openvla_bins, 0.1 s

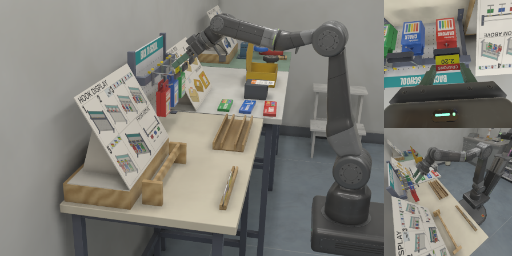R -51 -239 1760, -75 54 38, -22 34 -91, 59. Base. Camera 1508, 1 -94 -35

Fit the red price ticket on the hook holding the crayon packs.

128 130 129 128 128 128 122 128 128 128
